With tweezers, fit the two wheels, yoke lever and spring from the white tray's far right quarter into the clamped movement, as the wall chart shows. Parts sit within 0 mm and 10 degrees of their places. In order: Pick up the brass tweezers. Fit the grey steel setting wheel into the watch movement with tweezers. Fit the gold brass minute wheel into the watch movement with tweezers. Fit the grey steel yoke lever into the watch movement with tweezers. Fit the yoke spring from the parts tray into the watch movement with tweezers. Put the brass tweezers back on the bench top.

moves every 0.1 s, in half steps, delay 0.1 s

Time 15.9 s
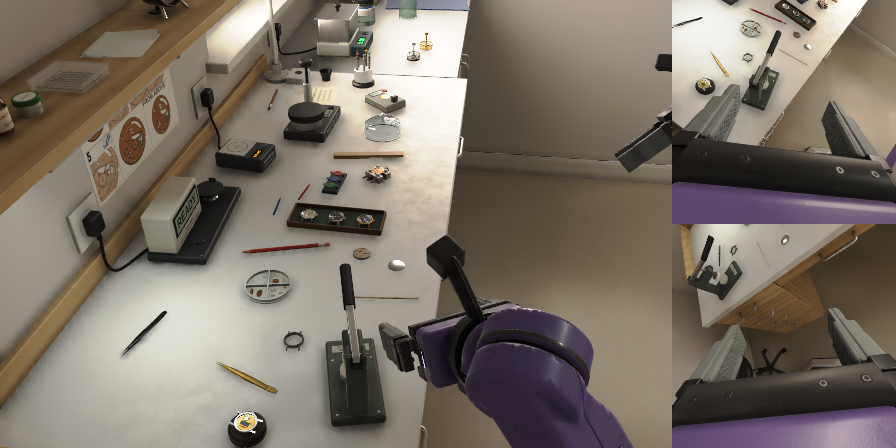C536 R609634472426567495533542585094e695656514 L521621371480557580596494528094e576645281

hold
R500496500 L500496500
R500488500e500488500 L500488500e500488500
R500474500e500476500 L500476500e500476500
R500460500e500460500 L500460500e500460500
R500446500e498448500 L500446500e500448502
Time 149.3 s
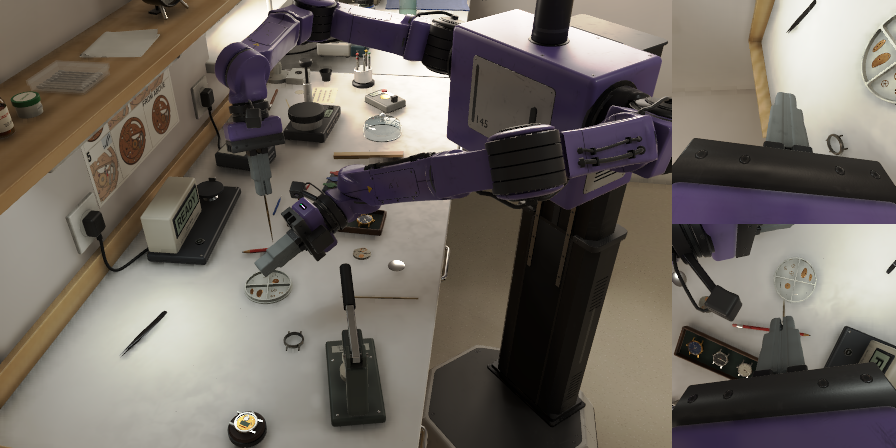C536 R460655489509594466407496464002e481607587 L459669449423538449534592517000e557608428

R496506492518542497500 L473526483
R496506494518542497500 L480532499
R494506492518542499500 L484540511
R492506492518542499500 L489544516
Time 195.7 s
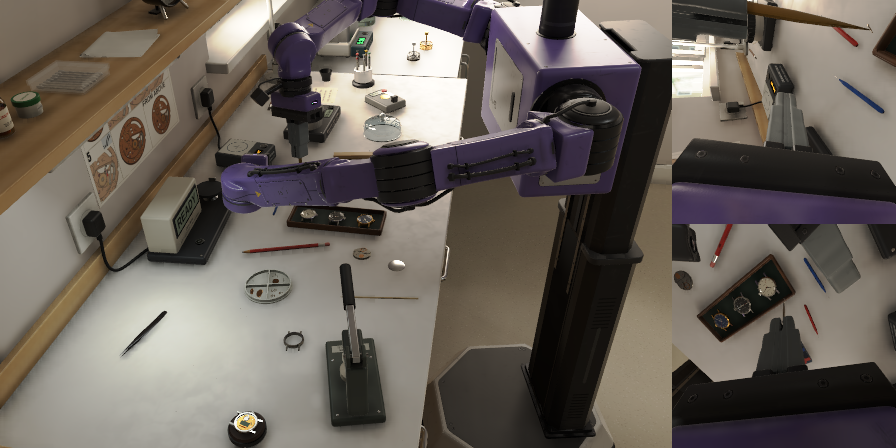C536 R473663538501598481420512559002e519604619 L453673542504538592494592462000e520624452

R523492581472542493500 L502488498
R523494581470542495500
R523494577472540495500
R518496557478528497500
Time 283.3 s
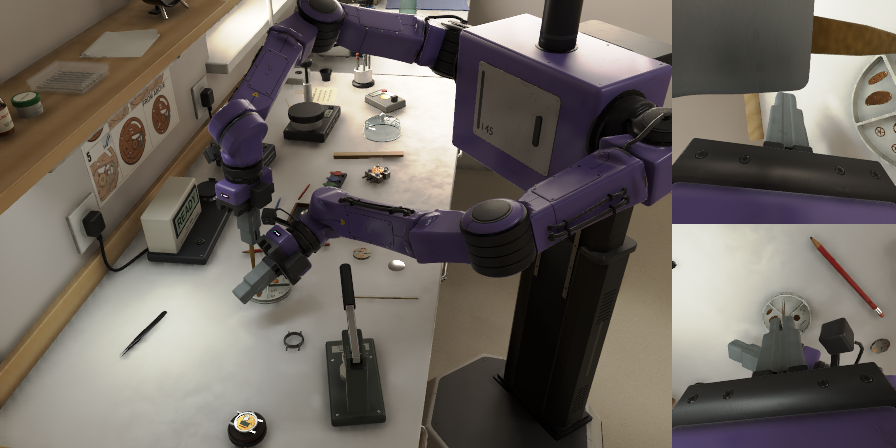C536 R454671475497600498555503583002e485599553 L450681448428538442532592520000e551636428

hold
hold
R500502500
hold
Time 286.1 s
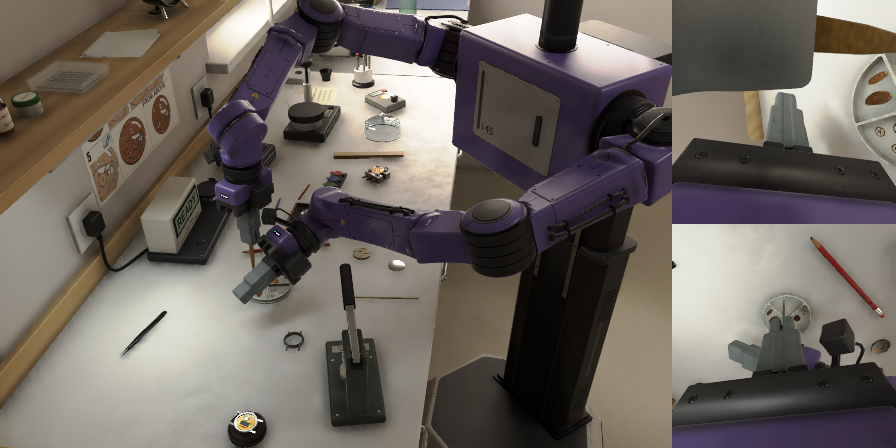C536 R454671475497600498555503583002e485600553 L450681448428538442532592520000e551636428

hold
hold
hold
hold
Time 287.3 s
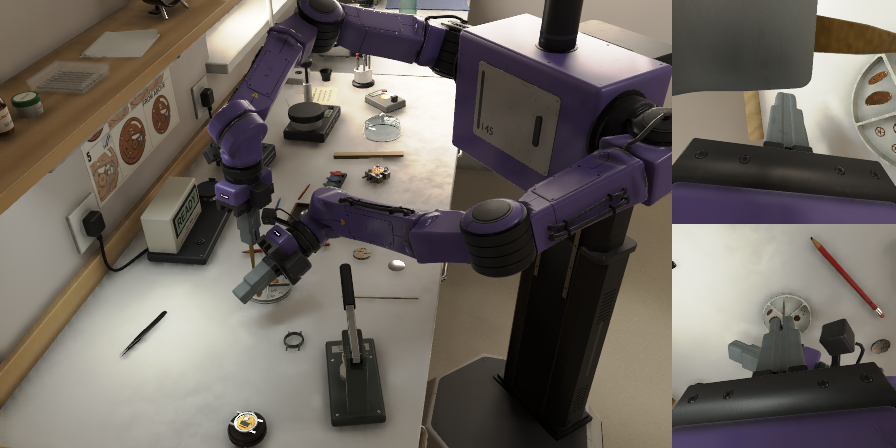C536 R454671475497600498555503583002e485600553 L450681448428538442532592520000e551636428

hold
hold
hold
hold
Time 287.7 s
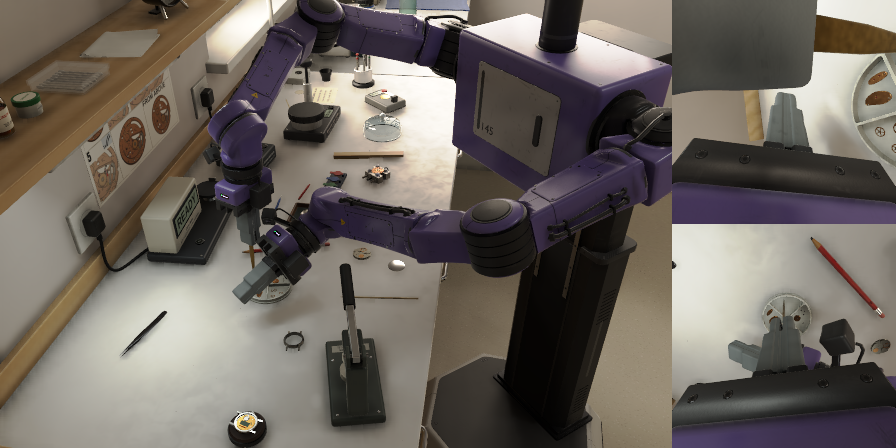C536 R454671475498600498555503583002e485600553 L450681448428538442532592520000e551636428

hold
hold
hold
hold
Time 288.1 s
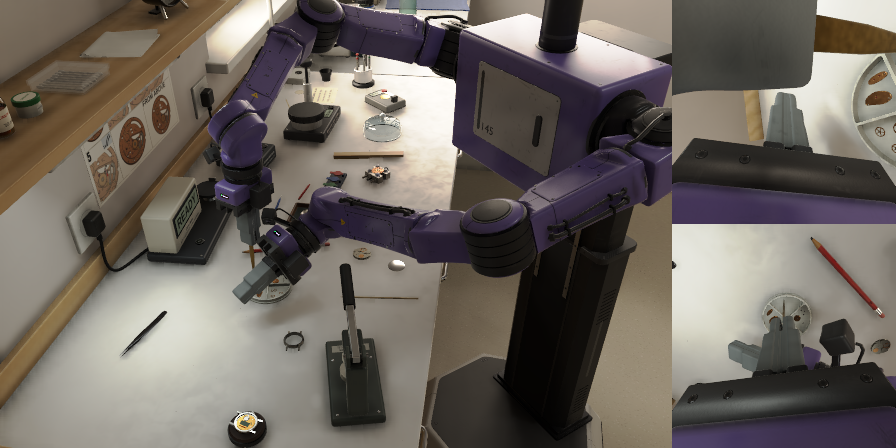C536 R454671475497600498555503583002e485600553 L450681448428538442532592520000e551636428

hold
hold
hold
hold
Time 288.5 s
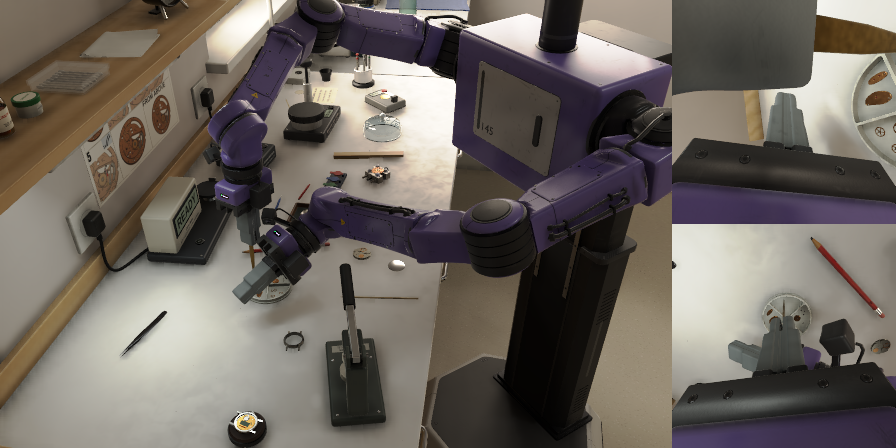C536 R454671475498600498555503583002e485600553 L450681448428538442532592520000e551636428

hold
hold
hold
hold
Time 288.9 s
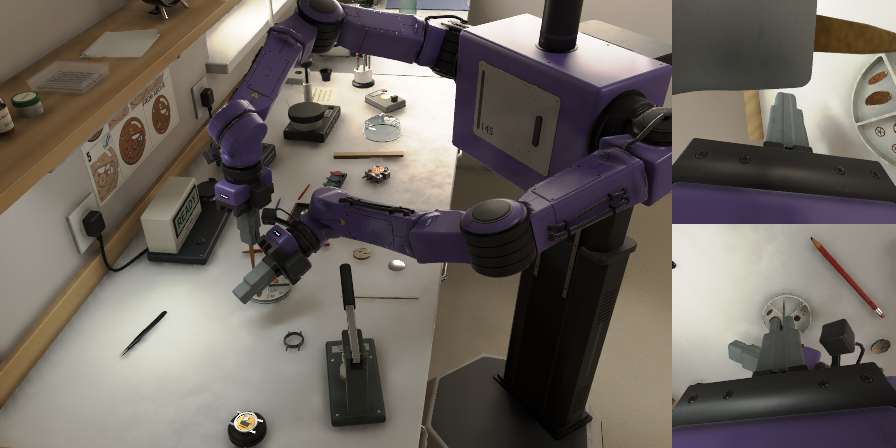C536 R454671475498600498555503583002e485600553 L450681448428538442532592520000e551636428

hold
hold
R502500500500500500492
hold
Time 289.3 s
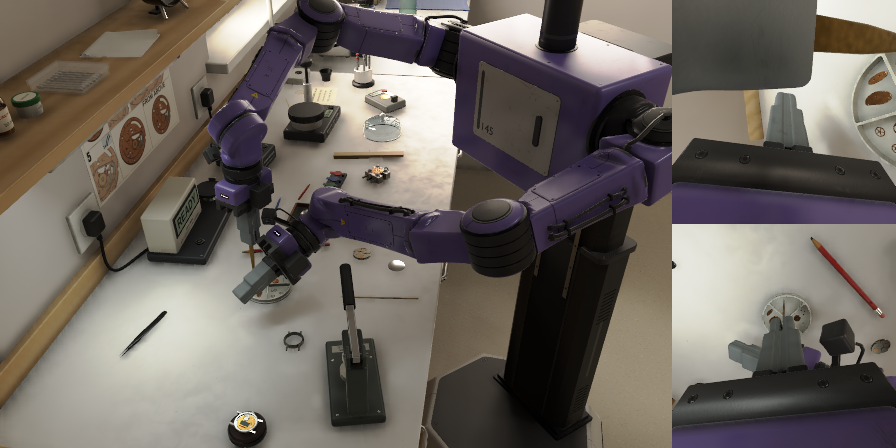C536 R454671475497600498555503583002e485600553 L450681448428538442532592520000e551636428

hold
hold
R500500500
hold
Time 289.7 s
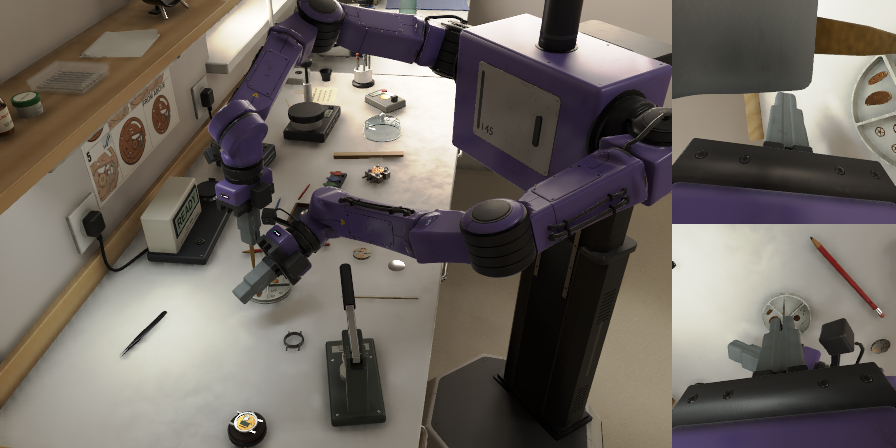C536 R454671475497600498555504583002e485600553 L450681448428538442532592520000e551636428

hold
hold
hold
hold
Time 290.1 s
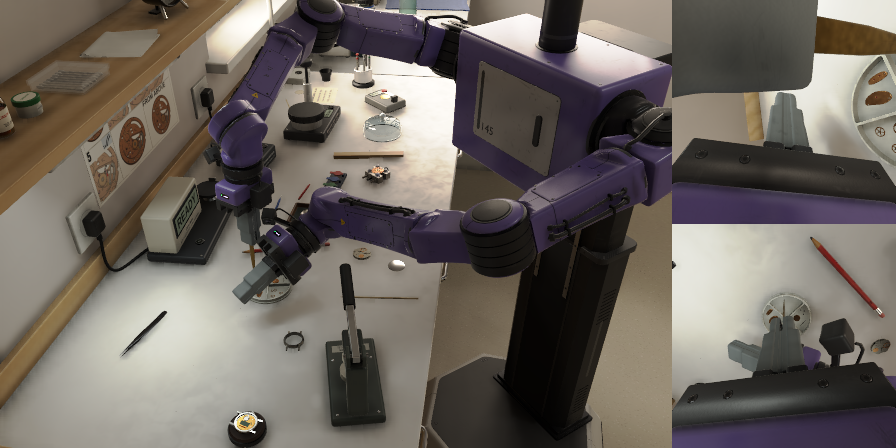C536 R454671475498600497555503583002e484600553 L450681448428538442532592520000e551636428

hold
hold
hold
hold
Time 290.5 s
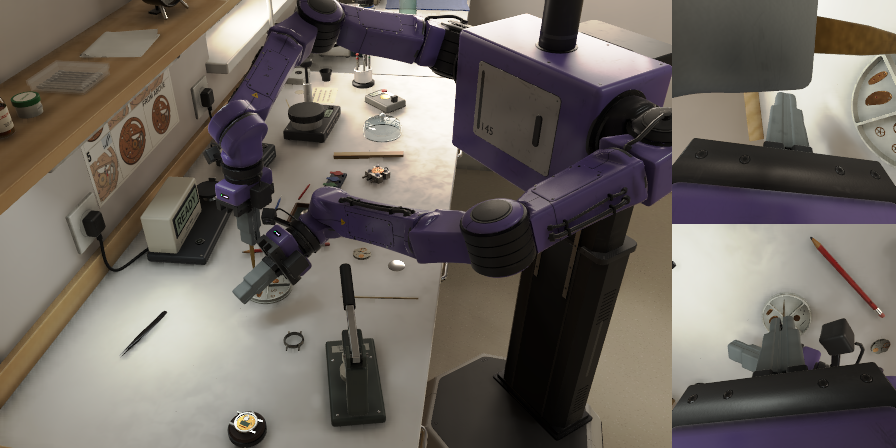C536 R454671475498600498555503583002e484600553 L450681448428538442532592520000e551636428

hold
hold
hold
hold
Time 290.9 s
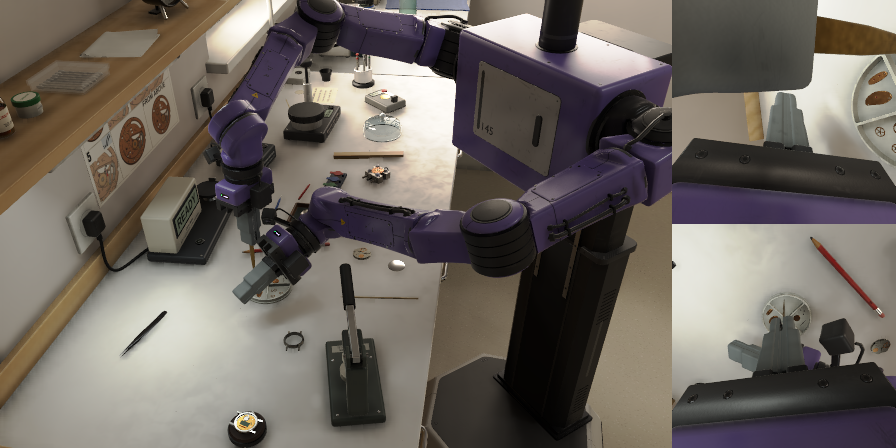C536 R454671475498600498555503583002e485600553 L450681448428538442532592520000e551636428

hold
hold
hold
hold
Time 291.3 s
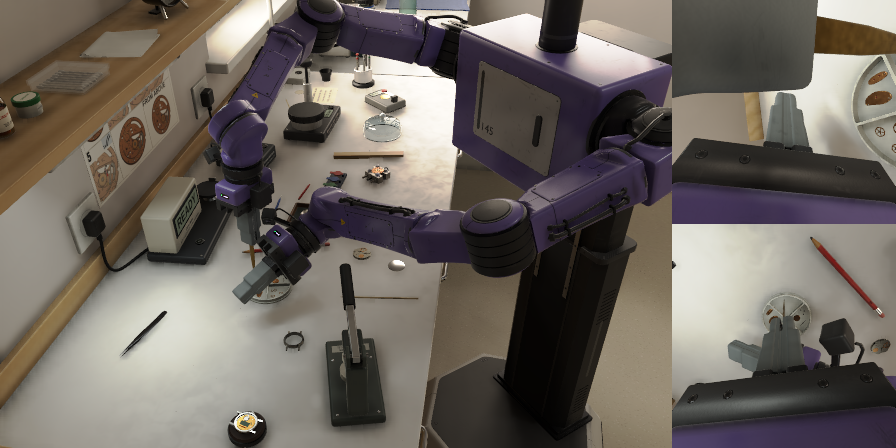C536 R454671475498600498555503583002e485600553 L450681448428538442532592520000e551636428

hold
hold
hold
hold
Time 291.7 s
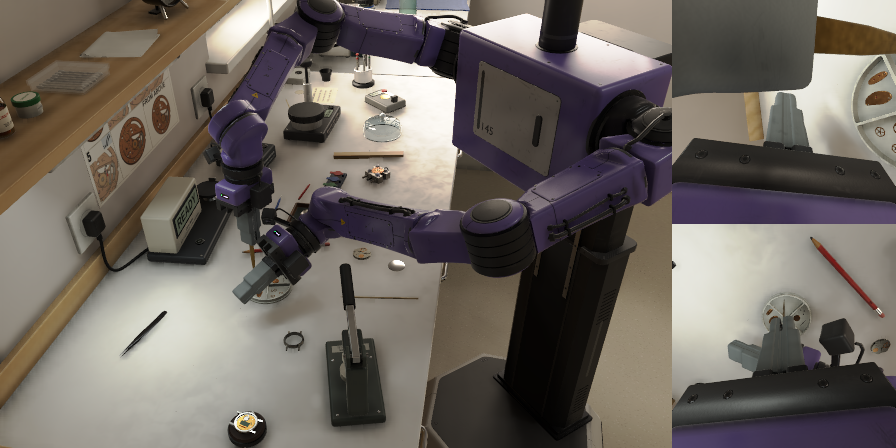C536 R454671475498600498555503583002e485600553 L450681448428538442532592520000e551636428

hold
hold
hold
hold
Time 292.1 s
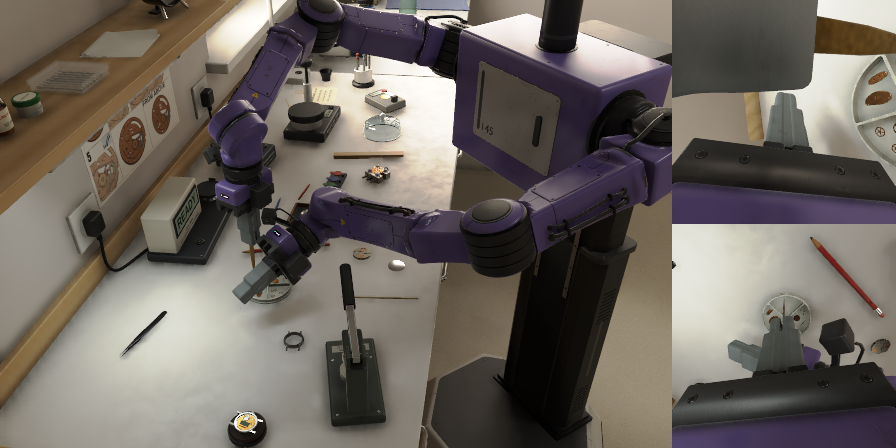C536 R454671475498600498555503583002e485600553 L450681448428538442532592520000e551636428

hold
hold
hold
hold
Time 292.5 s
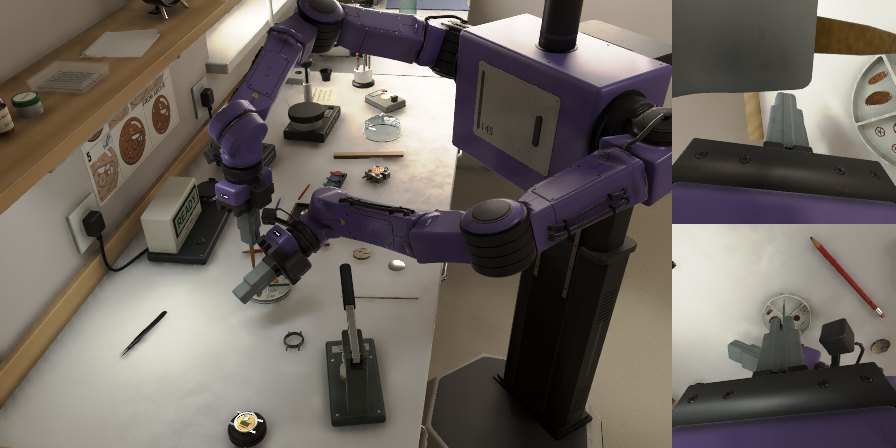C536 R454671475498600498555503583002e485600553 L450681448428538442532592520000e551636428

hold
hold
hold
hold
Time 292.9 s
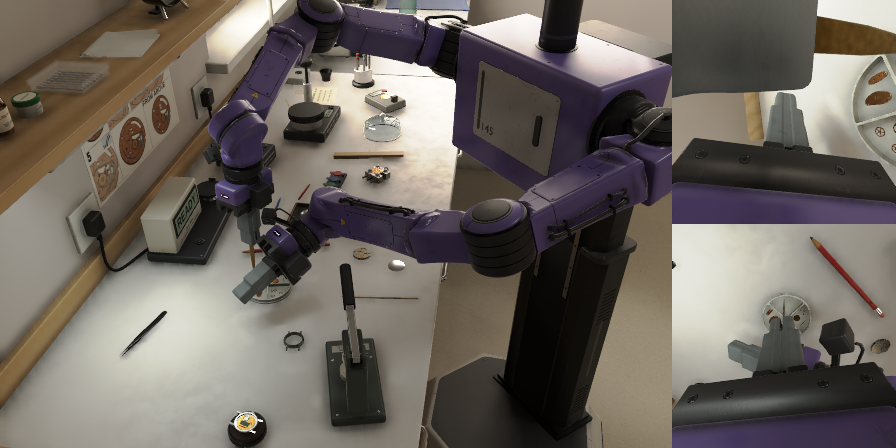C536 R454671475498600498555503583002e485600553 L450681448428538442532592520000e551636428

hold
hold
hold
hold
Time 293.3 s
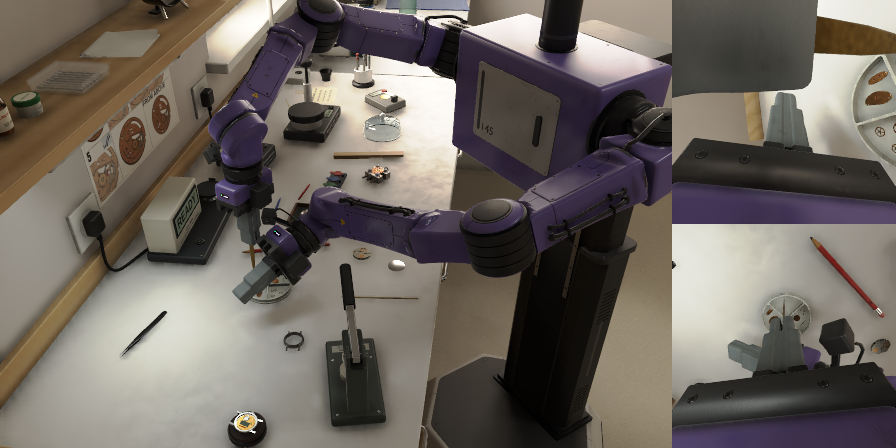C536 R454671475498600498555503583002e485600553 L450681448428538442532592520000e551636428

hold
hold
R500498500
R500496500
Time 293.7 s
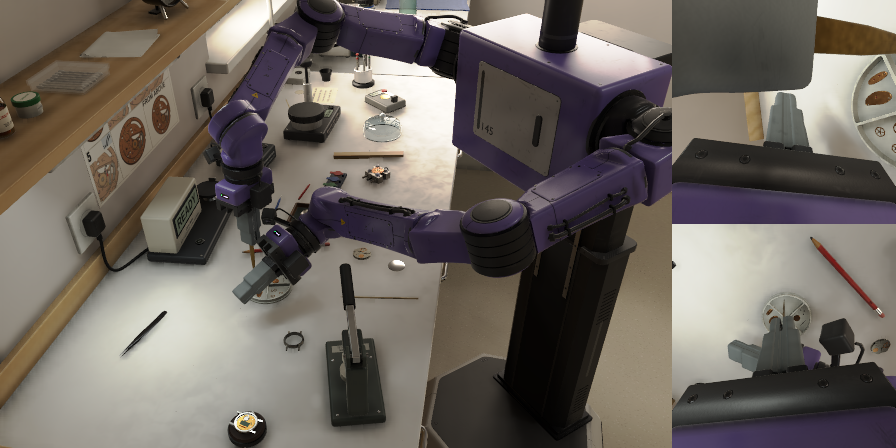C536 R454671475498600498555503583002e485600553 L450681448428538442532592520000e551636428

hold
hold
hold
hold
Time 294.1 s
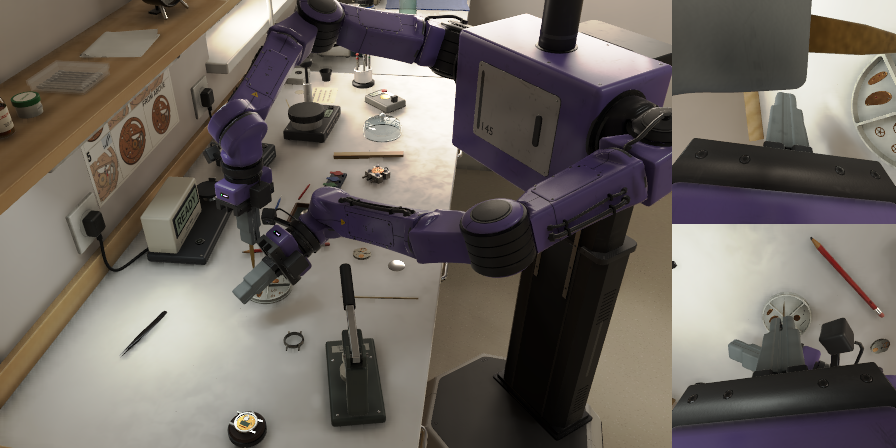C536 R454670475498600498555503583002e485599553 L450681448428538442532592520000e551636428

hold
hold
hold
R502496500
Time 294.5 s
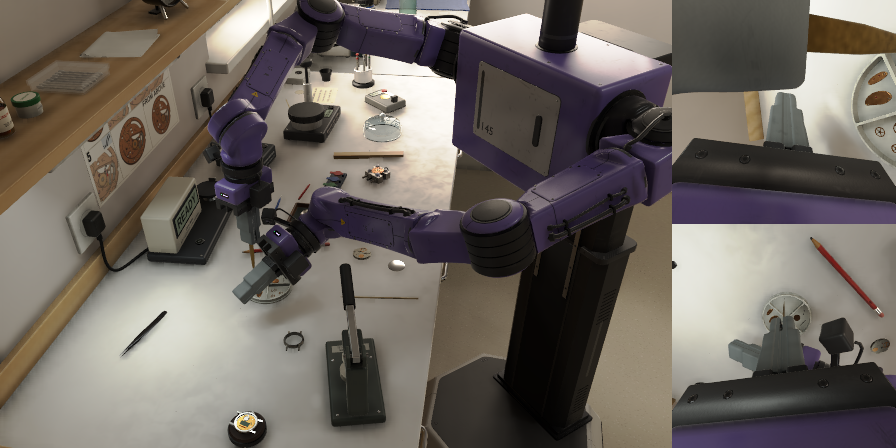C536 R454670475498600498555503583002e485599553 L450681448428538442532592520000e551636428

R500494500
R500492500
R500490500
hold
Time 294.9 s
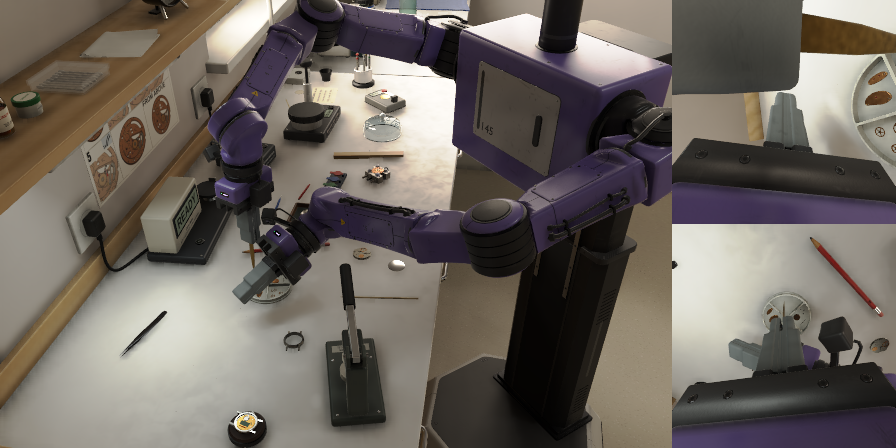C536 R454670475498600498555503583002e485599553 L450681448428538442532592520000e551636428

hold
hold
hold
hold
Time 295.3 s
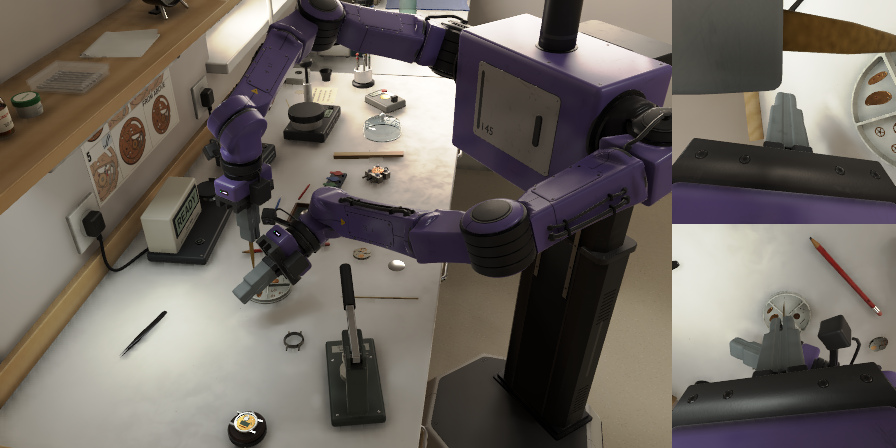C536 R454669475498600498555503583002e485599553 L450681448428538442532592520000e551636428

R500506502498492500509
R502510504496486500500
R502510504496486500500
hold
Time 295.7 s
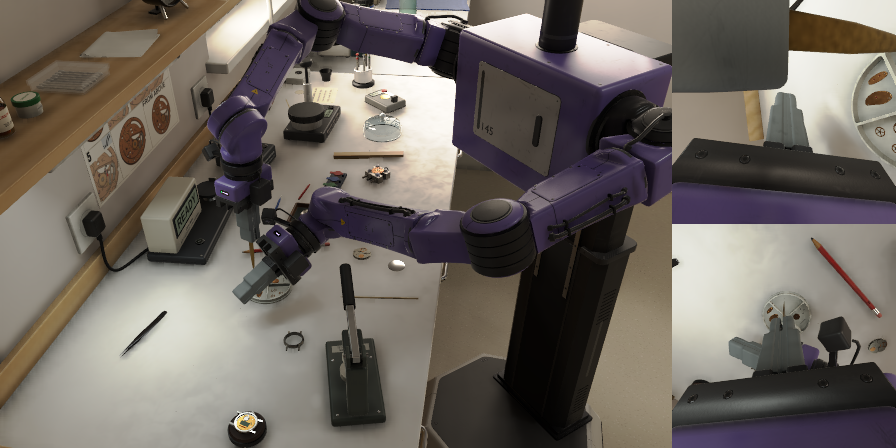C536 R454670475498600496552504585002e484599555 L450681448428538442532592520000e551636428

R500502502
hold
R500500500500500500509
hold
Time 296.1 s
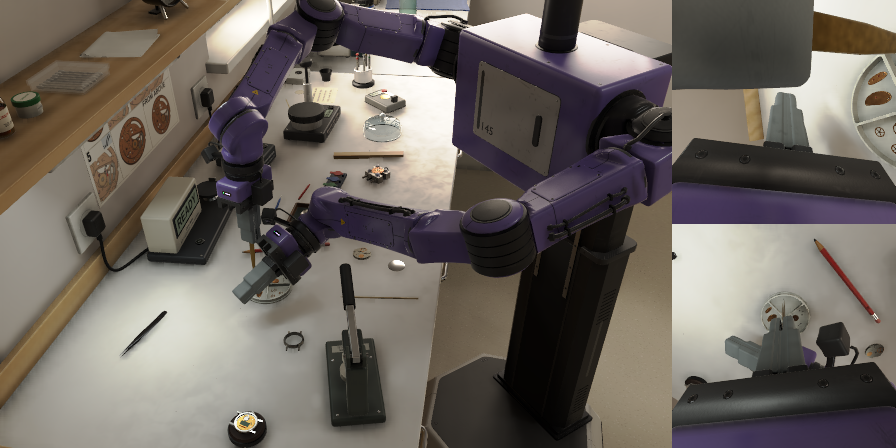C536 R454670475498600495550505587002e484600555 L450681448428538442532592520000e551636428

hold
hold
hold
R502502500502498502500
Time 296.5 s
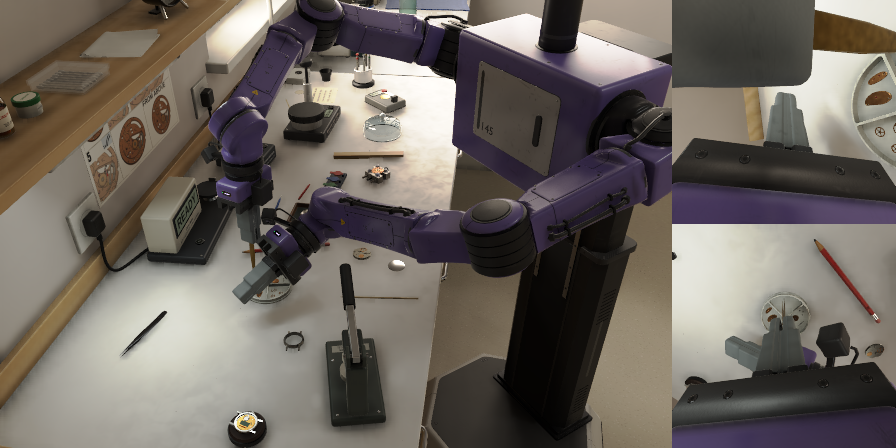C536 R454670475498600495550505587002e484600555 L450681448428538442532592520000e551636428

hold
hold
hold
hold
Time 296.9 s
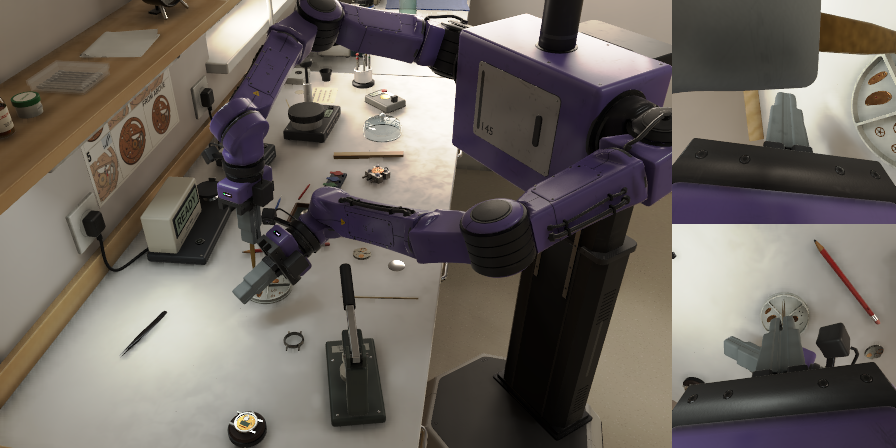C536 R454671475497600496549505587002e484599555 L450681448428538442532592520000e551636428

hold
hold
hold
hold
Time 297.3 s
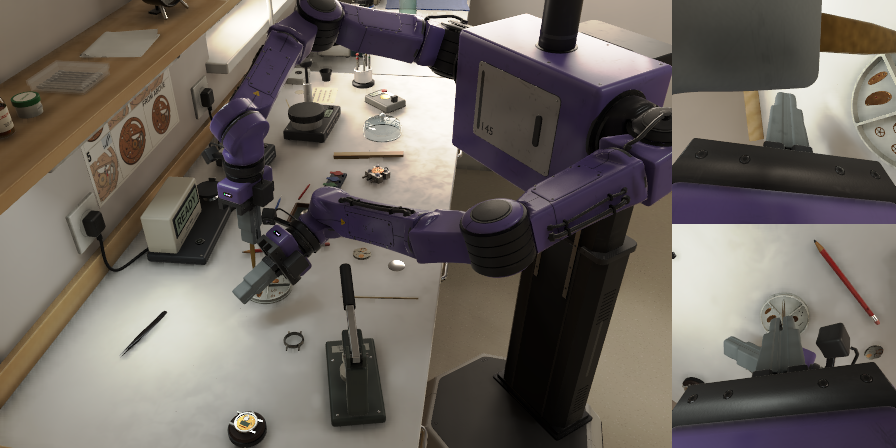C536 R454671475497600496549505587002e484599555 L450681448428538442532592520000e551636428

hold
R500502500
hold
hold
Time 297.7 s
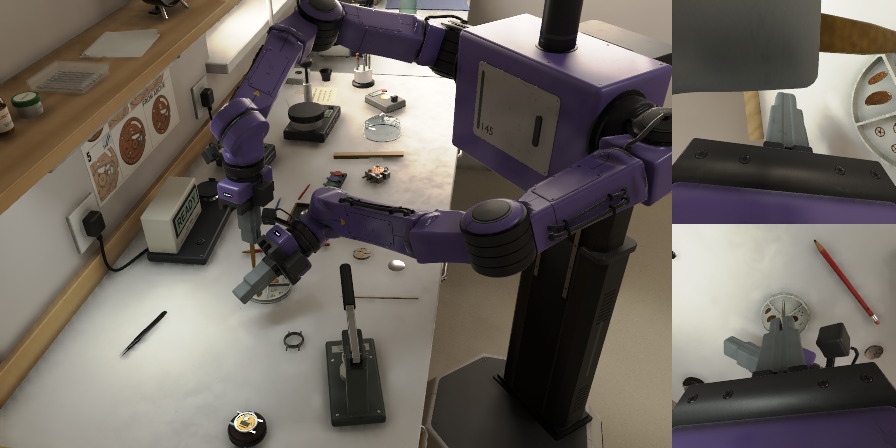C536 R454671475497600496549505587002e484599555 L450681448428538442532592520000e551636428

hold
hold
hold
hold
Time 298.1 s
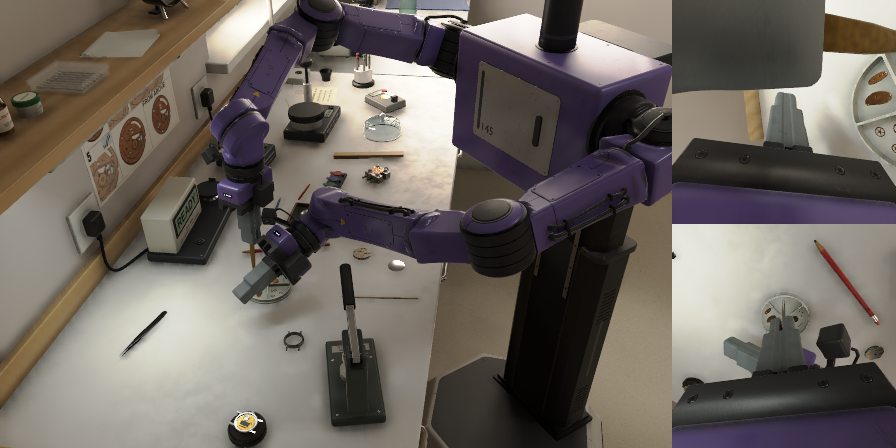C536 R454671475497600496549505587002e484600555 L450681448428538442532592520000e551636428

hold
R500500500500500500507
hold
hold
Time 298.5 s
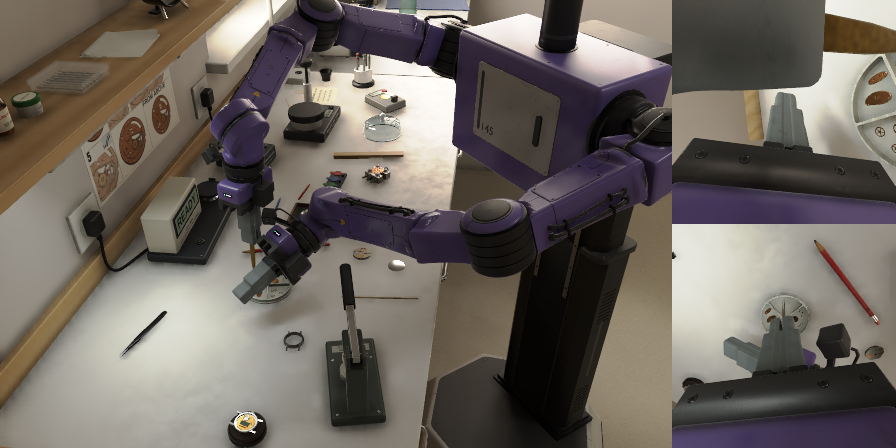C536 R454671475497600496549505587002e484600555 L450681448428538442532592520000e551636428

hold
hold
hold
hold
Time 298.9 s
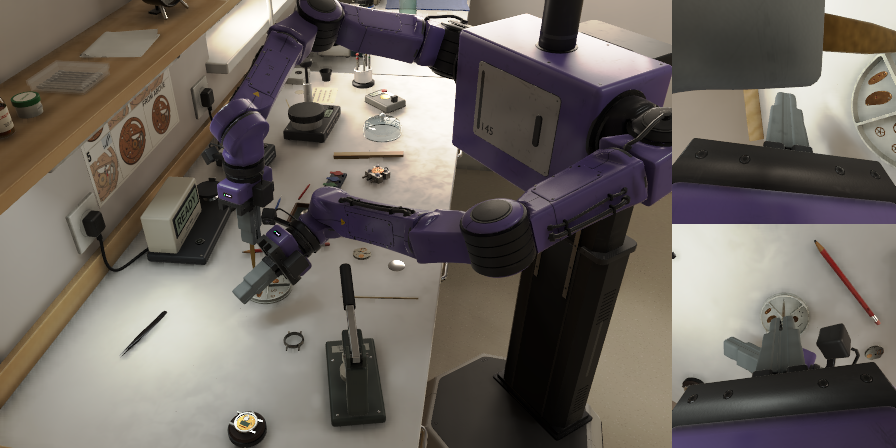C536 R454671475497600496549505587002e484600555 L450681448428538442532592520000e551636428

R500502500500500500504
hold
hold
hold
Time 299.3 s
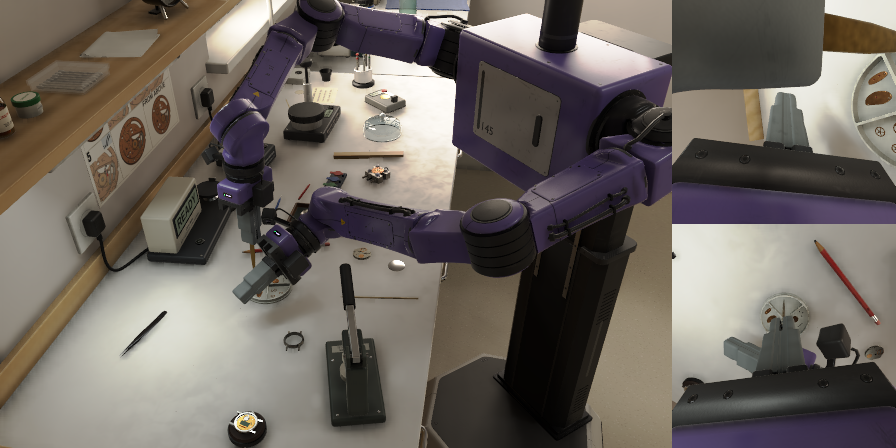C536 R454671475497600496549505587002e484600555 L450681448428538442532592520000e551636428

hold
hold
hold
hold
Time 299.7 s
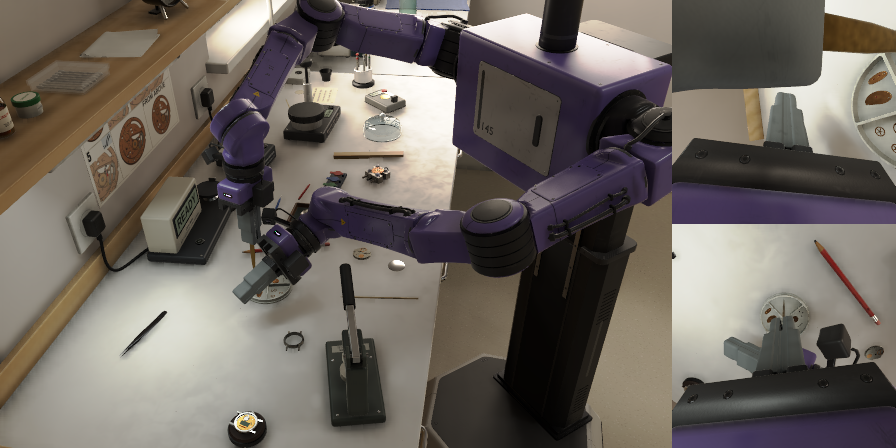C536 R454671475497600496549505587002e484600555 L451681448428538442532592520000e551636428

hold
hold
hold
R500500500
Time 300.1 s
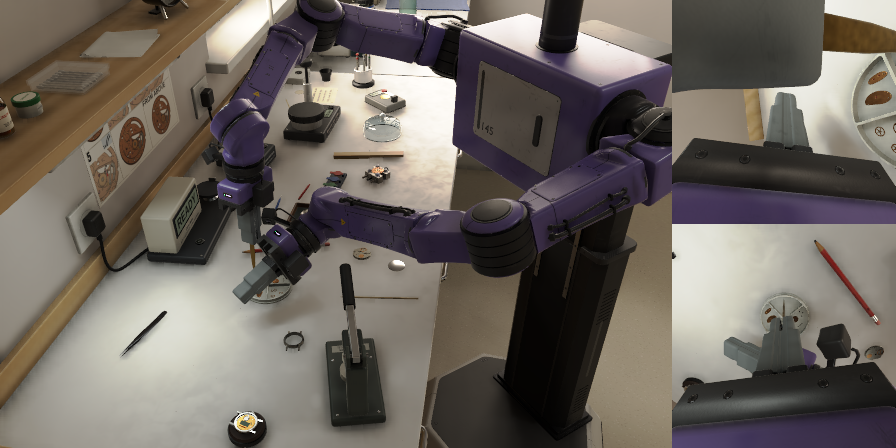C536 R454671475497600496549505587002e484600555 L451681448428538442532592520000e551636428

R500498500
hold
hold
hold
